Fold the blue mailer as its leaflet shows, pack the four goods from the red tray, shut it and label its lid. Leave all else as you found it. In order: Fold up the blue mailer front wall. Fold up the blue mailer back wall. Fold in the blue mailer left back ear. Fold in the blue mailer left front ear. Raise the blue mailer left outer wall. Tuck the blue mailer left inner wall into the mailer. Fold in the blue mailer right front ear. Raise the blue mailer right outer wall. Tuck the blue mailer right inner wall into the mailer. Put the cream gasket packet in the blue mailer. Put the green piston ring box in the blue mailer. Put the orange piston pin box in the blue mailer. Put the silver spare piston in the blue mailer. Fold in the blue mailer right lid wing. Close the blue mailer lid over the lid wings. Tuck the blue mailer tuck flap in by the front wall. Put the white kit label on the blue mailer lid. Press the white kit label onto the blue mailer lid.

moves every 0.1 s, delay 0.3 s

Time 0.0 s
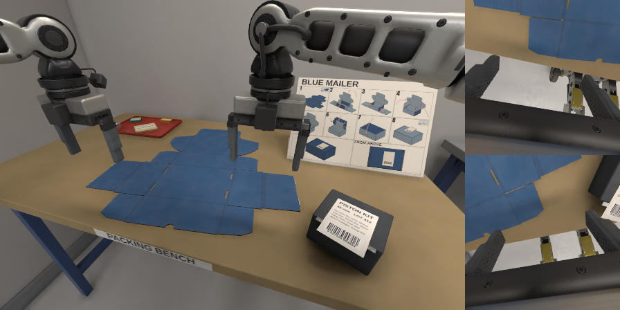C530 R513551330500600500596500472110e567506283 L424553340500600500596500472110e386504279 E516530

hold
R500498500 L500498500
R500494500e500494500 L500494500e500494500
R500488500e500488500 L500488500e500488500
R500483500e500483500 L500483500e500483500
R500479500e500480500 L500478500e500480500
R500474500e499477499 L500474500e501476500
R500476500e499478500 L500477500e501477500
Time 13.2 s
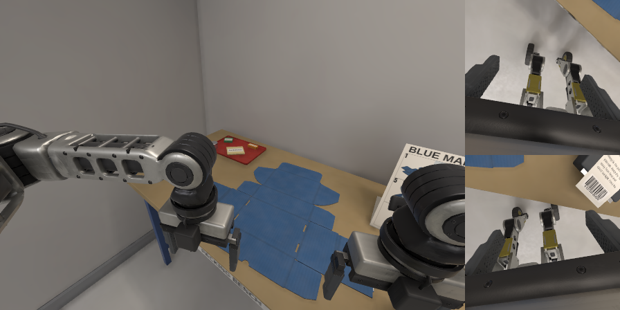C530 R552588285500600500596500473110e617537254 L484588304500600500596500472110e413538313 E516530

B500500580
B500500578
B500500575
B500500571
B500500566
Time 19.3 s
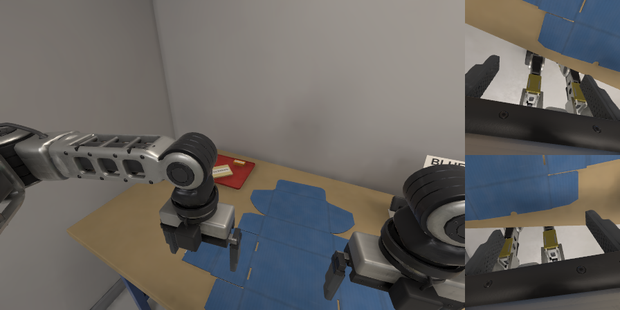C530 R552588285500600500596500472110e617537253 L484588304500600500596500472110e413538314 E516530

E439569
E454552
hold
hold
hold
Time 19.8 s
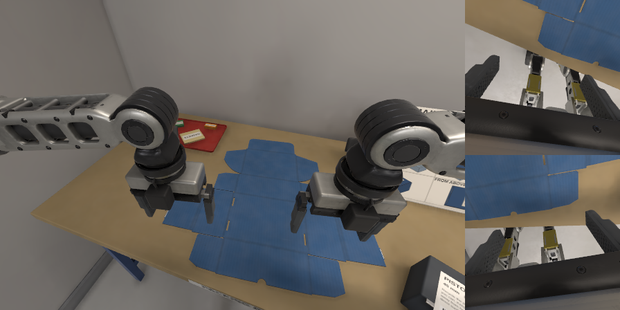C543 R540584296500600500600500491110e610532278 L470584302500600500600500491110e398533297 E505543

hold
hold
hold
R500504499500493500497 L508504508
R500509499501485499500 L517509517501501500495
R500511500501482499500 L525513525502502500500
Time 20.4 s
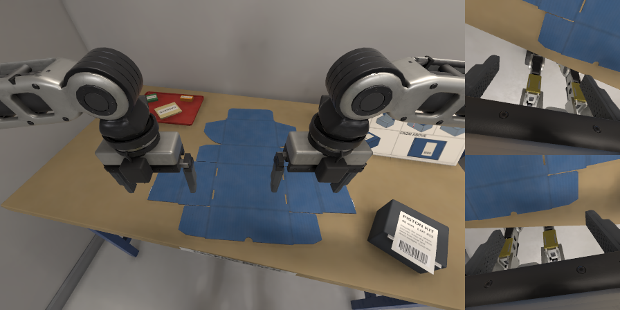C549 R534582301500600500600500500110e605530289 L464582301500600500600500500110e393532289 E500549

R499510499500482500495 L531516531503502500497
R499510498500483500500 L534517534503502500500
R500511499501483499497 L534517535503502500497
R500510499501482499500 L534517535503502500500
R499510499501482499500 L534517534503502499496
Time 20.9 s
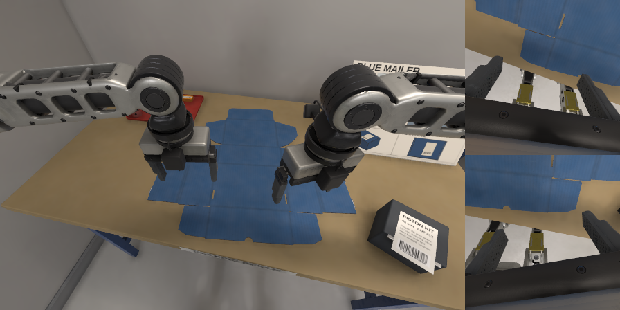C549 R534586300500600501596499528102e605533289 L476588313500600503600500498102e403534297 E500549

R499510499501483499500 L534517534503502499500
R499510499500483500495 L533517534503502500500e537504509
R500510499500483500500 L531516532503502500500
R500510499501483499497 L527513528503502499497
R499510499501483499500 L520510520502502499500
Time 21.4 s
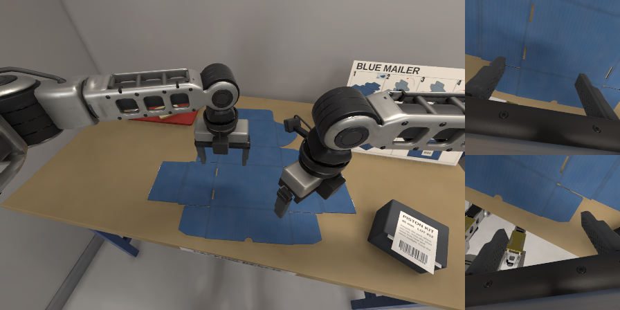C549 R533592300502600503581497558094e604535289 L495598332500600507600500494095e423539306 E500549

R499510499501483499497 L513506513502501500500
R500510499501483500500e501500499 L506503507
R500510498500482500497
R499510499501482499500
R499510499501483499500
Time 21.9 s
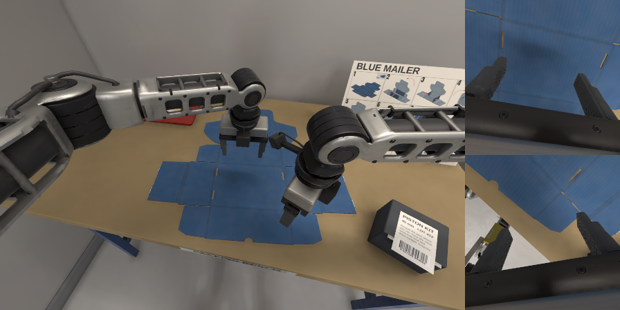C549 R533598299502600505558495581088e604538289 L506603343500599510600501491092e440542308 E500549

R499510499500483499500
R499510499500483499495
R499510499501483500500
R500509499501484500500
R500506499501490500500
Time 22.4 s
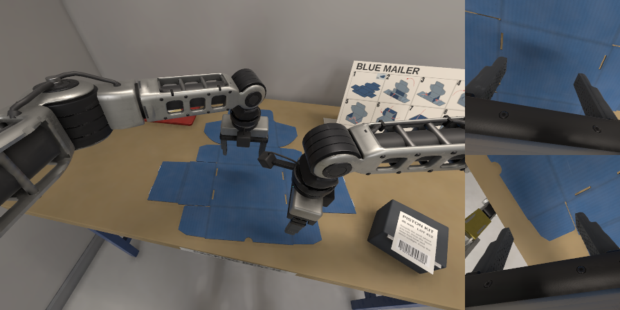C549 R533604298501600506527494596080e603539289 L506604343501599511600500491092e440542308 E500549

hold
hold
hold
R499521498 L498522498
R497541496499499499500 L496545496500499500500
R496544496e492522502 L495551495
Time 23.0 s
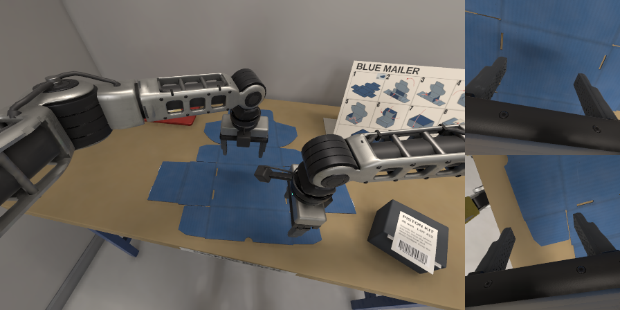C549 R532607298500600507509493599080e603540289 L506604343501599511600500491092e440542308 E500549

R497537497500499500500e493517501 L496543496500499499500
R498527497e496512500 L497531497
R499518498 L498521498
R499509499 L499514499
R500502499 L500510499
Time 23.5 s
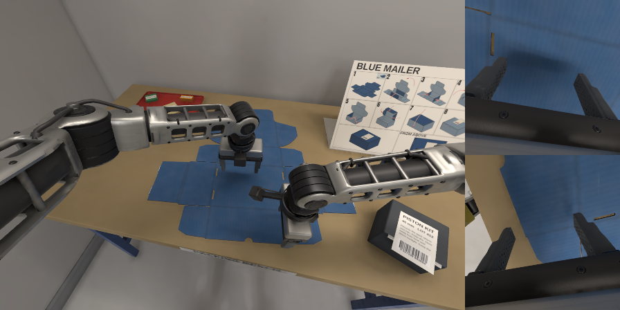C549 R531624297501600506507494600080e600549290 L504623341501599510600500493092e440552305 E500549

L500509500
L500511500
hold
hold
hold
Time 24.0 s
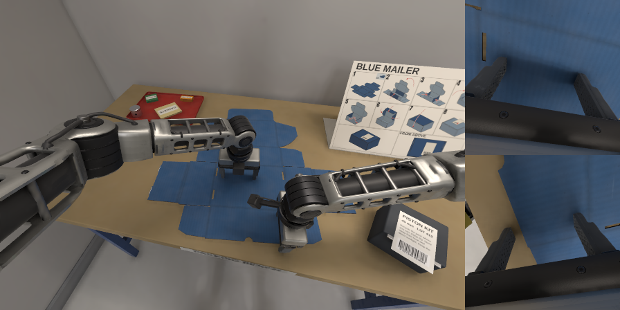C548 R531629296501600507507493600080e599552290 L503630341501599511600500493092e441556304 E500549

hold
R501500502
hold
R500501502
hold
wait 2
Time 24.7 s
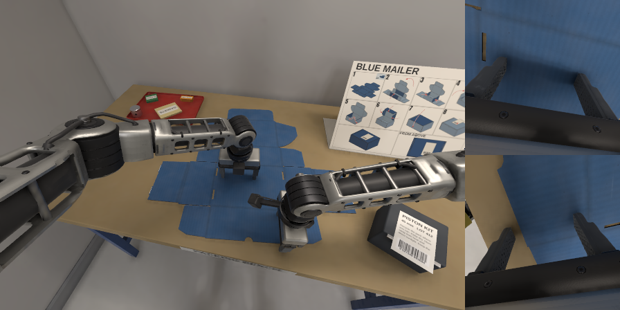C548 R531629297501600507507493599080e599552290 L503630342501599510600500493092e441556305 E500549

R500502504500499500500
R500504507 L500512499
R501504509 L500513497
R501502511 L500513495e500503499
R501501513 L500514494
R501500510
R501498509
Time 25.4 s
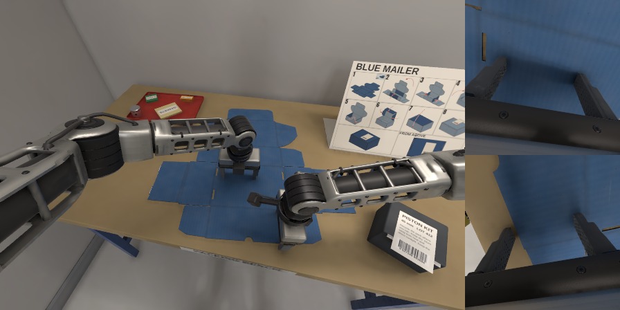C548 R531630298501600506506494600081e599552291 L503630342501599511600500493092e441556305 E500549

R501496509
R501494508
R500493509
R500490509 L500514494498500500500
R500487510
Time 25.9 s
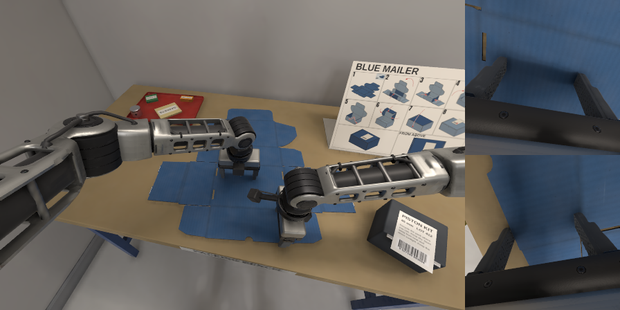C548 R531629300501600505506495600082e598551291 L503630342501599512600500493092e441555305 E500549

R500484512
R500482514
R500481517
R500483516503501501500
R499494504
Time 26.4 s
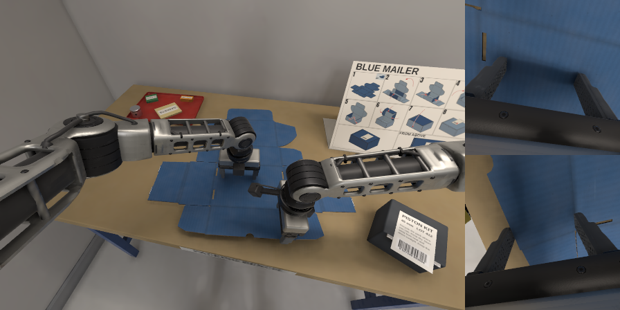C548 R531624301501600505506495600082e599548291 L503630342501599513600500493092e441555305 E500549

R498507490
R499519486503501500500
R500525489504500500500e496512499
R500523495504500500500e495510500
R500517501503500500500e497509499
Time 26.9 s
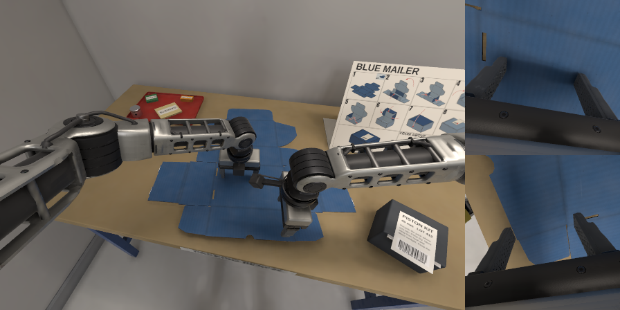C549 R531619301501600507506493600080e600546291 L504630341501599512600500493092e441555305 E500549

R501508508
R501501512
R501494510
R500489508
R501485509
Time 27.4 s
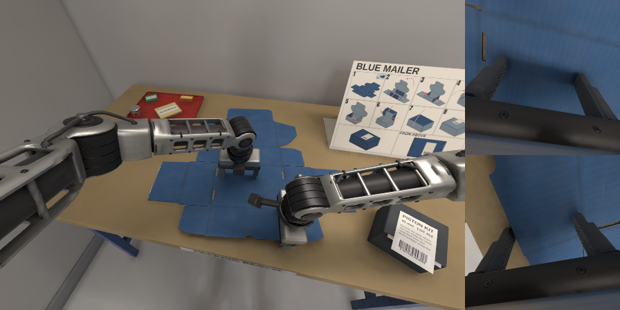C549 R531629299501599512507488599080e599551290 L503630341501599512600500493092e441555305 E500549

R501482510
R501479513503500500500
R501477515505500500491
R501478517505500500500
R501481519505501499482
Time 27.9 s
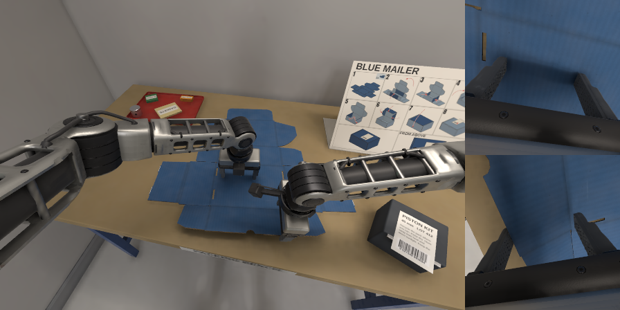C548 R531623302501599511506489599081e600548291 L503630342501599513600500493092e441555305 E500549

R501489519504501500500
R502496519502500500483
R502502518498500500500
R502507517495500500494
R501504518
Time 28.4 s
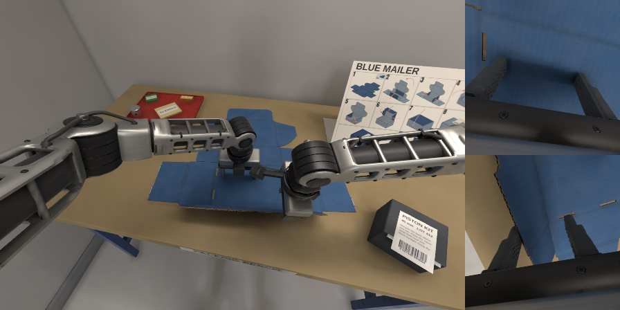C548 R531613309501598518506482598057e601542291 L503630342501599513600500493092e441555305 E500549

R502500519
R502501523
R502505526e494497505
R502510526
R502513523
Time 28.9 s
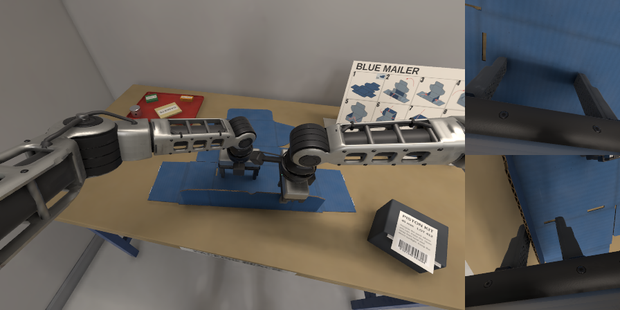C548 R532614317501599514506486599035e600542293 L503630342501599513600500493092e441555305 E500549

R502514518
R501514514
R501512510 L500514497
R501511509 L500514499
hold
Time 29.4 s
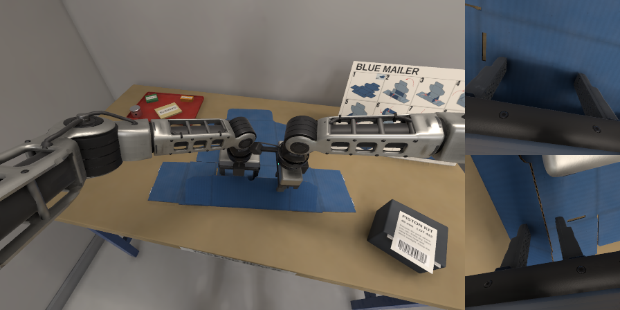C548 R533619328501599513506487599036e596543295 L503630342501599513600500493092e441555305 E500549

hold
hold
hold
hold
hold
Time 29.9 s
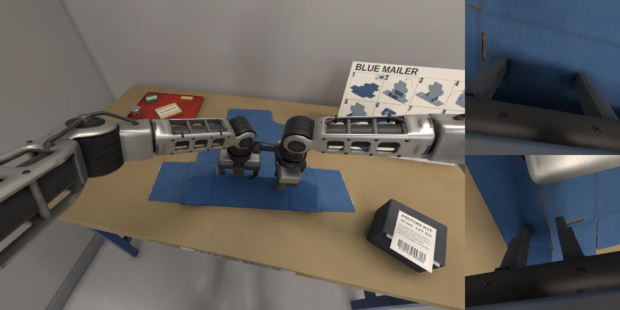C548 R533621331501599513506487599036e595544296 L504630342501599512600500493092e442555305 E500549

hold
hold
hold
hold
hold
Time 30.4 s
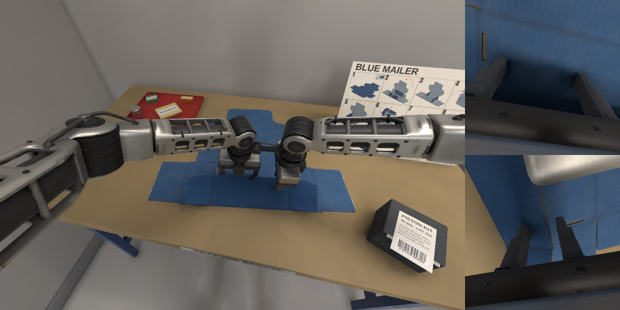C548 R533621331501599513506487599036e595544296 L504630342501599511600500493092e442555305 E500549

hold
hold
hold
R500484498
R501464493501501500500
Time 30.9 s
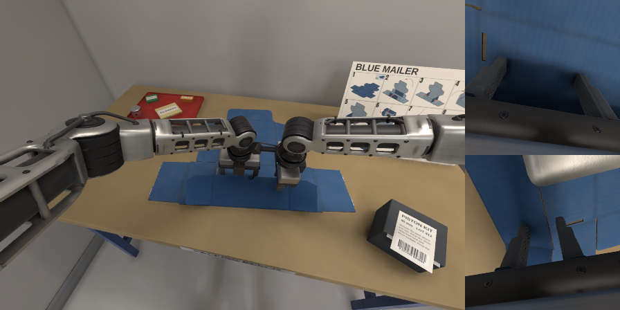C548 R533621331501599513506487599036e595544296 L504630342501599511600500493092e442555305 E500549

R504460495500503501500
R507468499499507501504
R508481503499512501500
R507493504498515502500
R507499506498517502503e502497499
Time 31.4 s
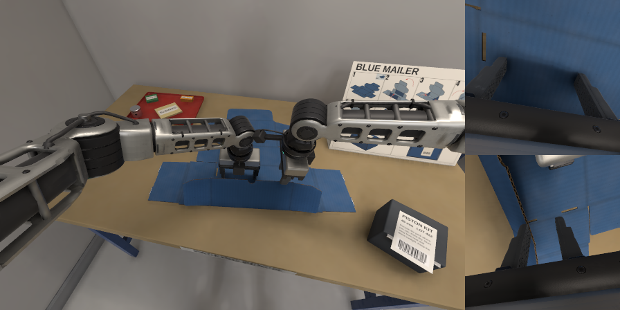C548 R534607328501599514510486599035e598539294 L504630342501599511600500493092e442555305 E500549

R507500507498518502506
R507501508498518502500
R508502509498518502503
R509503510498517502500
R509504511498517502503
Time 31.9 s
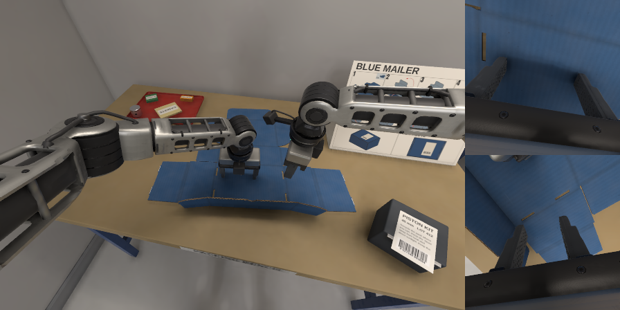C548 R538603330501599510540490591045e601536293 L504629342501599511600500493092e441555305 E500549

R509504511498517502500
R509504511498517502503
R509504511498518502500
R509504511498518502503
R509504511498517502500
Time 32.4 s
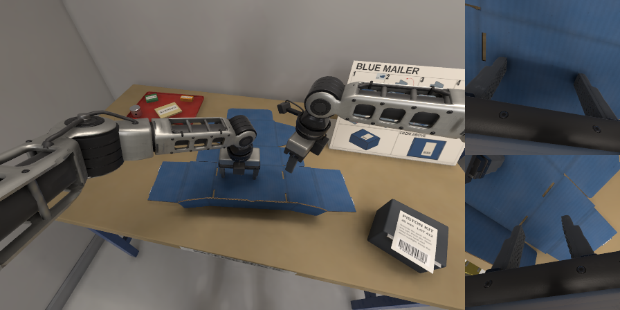C548 R543604335500600507568495573054e601538292 L504629342501599511600500493092e441555305 E500549

R509504511498517502504
R509503511499517502500e500499500
R509503510499518502503e500499500
R508504510498518502500e499501501
R508506511498517502503
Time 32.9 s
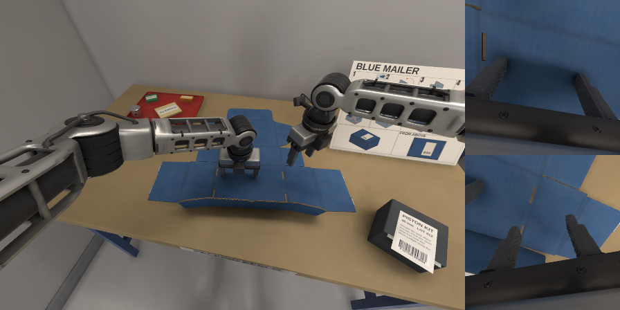C548 R547606341498600503588500547061e602539292 L504630342501599511600500493092e441555305 E500549

R507506511498517502500
R506506510498517502503
R506507510498517502500
R506510511498517502500
R507519518499511501500
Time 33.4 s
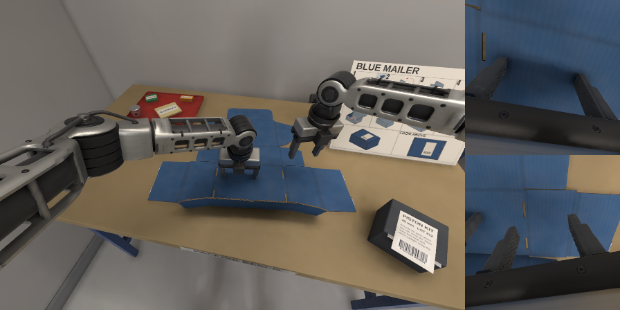C548 R552607346495600501599505514070e601540292 L504629342501599511600500493092e441555305 E500549

R509530525500505500500
R507535525
R503534521
R501527516
R501519511
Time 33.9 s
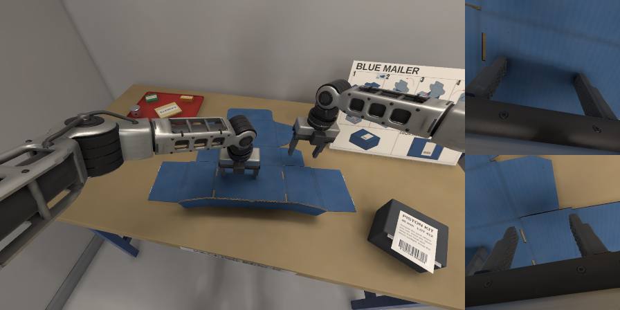C548 R556618355493600500600507493070e597545294 L504629342501599511600500493092e441555305 E500549

R501510506
hold
hold
hold
hold
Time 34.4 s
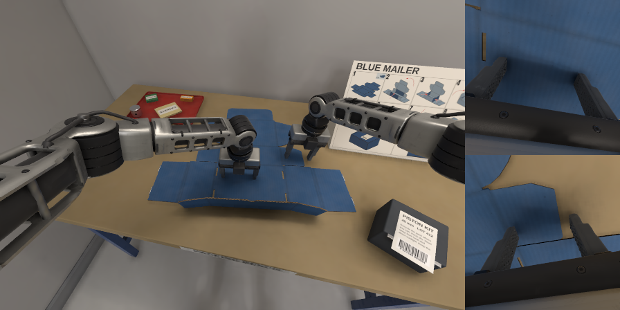C548 R556628360493600501600507493070e588551298 L504629342501599511600500493092e441555305 E500549

hold
R500502502
R500503502
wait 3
R497506502
R494509504499499500500e490501504
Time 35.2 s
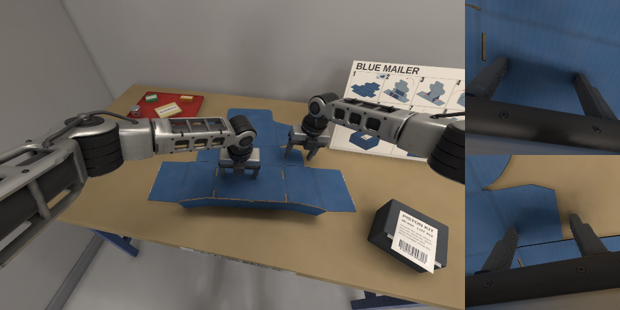C548 R556628361493600501600507493070e588551298 L504629342501599511600500493092e441555305 E500549

R492507503
R491504503
R490503502500500501500
R488502502
R490500502
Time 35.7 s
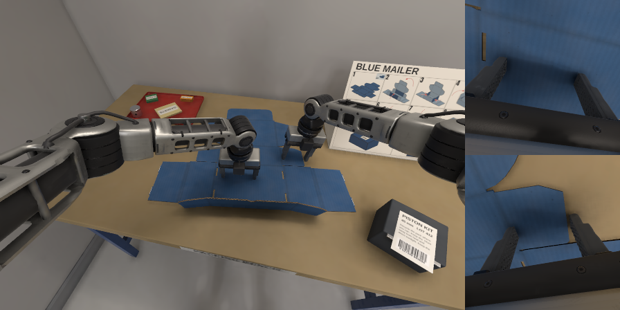C548 R554630361494600500600506494071e585552299 L504630342501599511600500493092e442555305 E500549

R490499501
R490497501
R490495501
R489492502
R489491502
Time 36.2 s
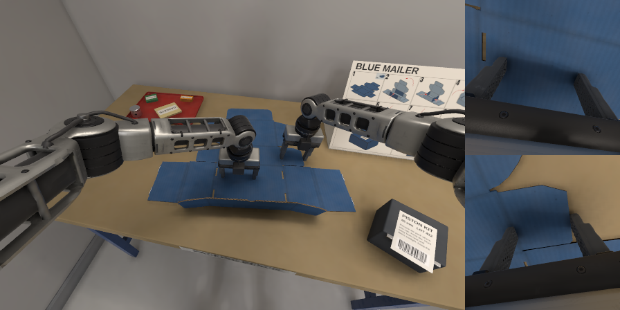C548 R552630361495600500600505494072e583552300 L503630342501599511600500493092e441555305 E500549

R488489501
R486488501
R484487501
R484489501
R496497500
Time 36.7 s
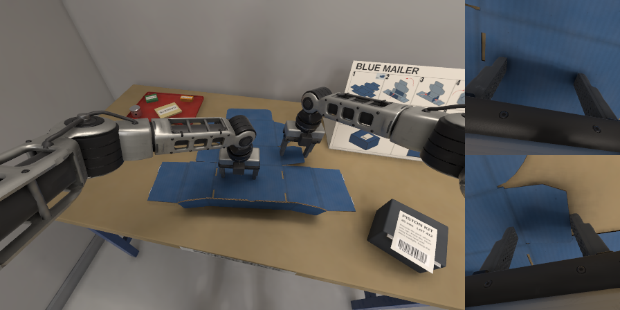C548 R552624362496600500600504494072e585550300 L503630342501599511600500494092e441555305 E500549

R510506499
R514516499500500504500
R512521501500500505500
R505519501500500504500
R499515501500500503500e498504499
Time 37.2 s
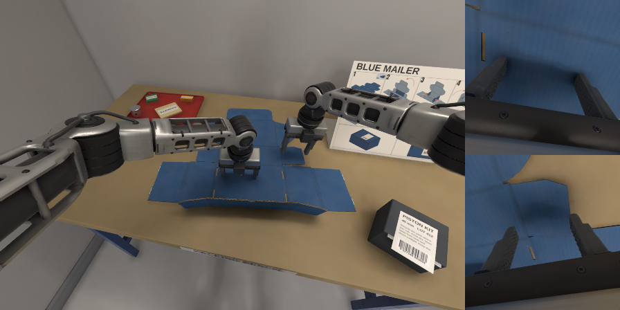C548 R553622361493600501600507494070e587548299 L504630342501599511600500493092e442555305 E500549

R492508502
R489502502
R491497502
R494493502
R493489502
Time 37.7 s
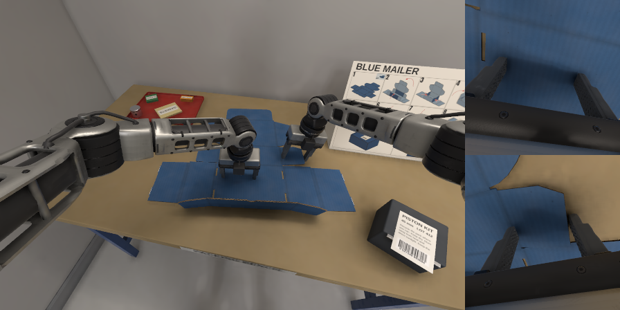C548 R552629361488599501599512495070e586552298 L504630342501599511600500494092e441555305 E500549

R492486502
R490484502501500502500
R488484502502500503492
R486486502504500502500
R486488502506501501480
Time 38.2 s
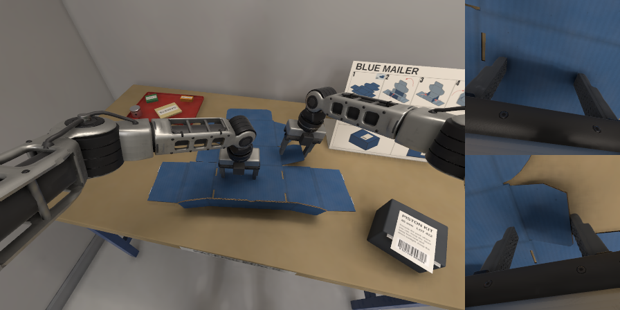C548 R550623362489599501599511494071e586550299 L503630342501599511600500494092e441555305 E500549

R487493502507501501500
R488498502507501500486
R489503502506501497500
R491507503505501494487
R497506510503500493500
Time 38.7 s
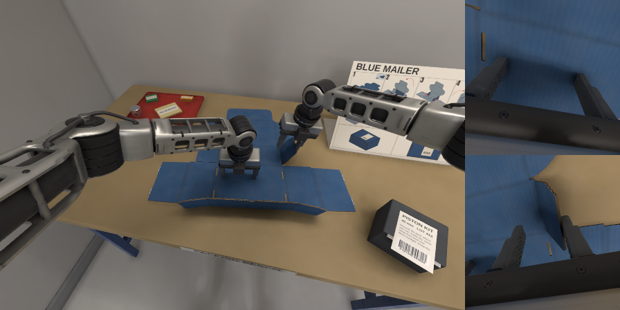C548 R544617362487598511599514494036e590547298 L504630342501599511600500494092e442555305 E500549

R504503518501500494493
R507501519500500494500e484494509
R506501515499500495500
R503501509
R501501504
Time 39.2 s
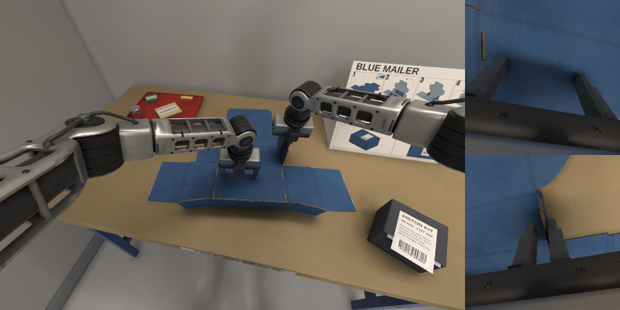C548 R542618367497598518600504494016e586547300 L504630342501599511600500494092e442555305 E500549

hold
hold
R500502501500500500484
hold
hold
hold
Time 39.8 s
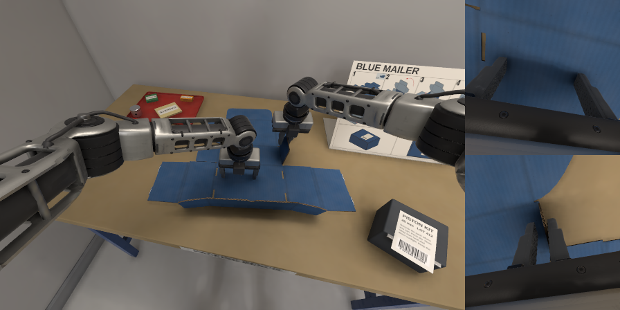C548 R543618370501599517600500494016e582545302 L504629342501599511600500494092e441555305 E500549

hold
hold
R502499498
R502496494
R501491489
R499487484
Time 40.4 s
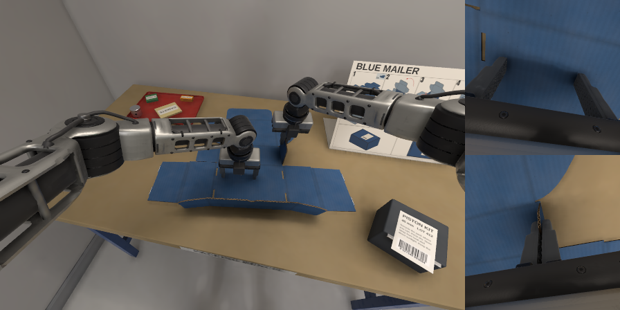C548 R543618369500598518600501494002e582545302 L504629342501599511600500493092e442555305 E500549

R498486479
R497487475
R497490472
R496494470
R496499469
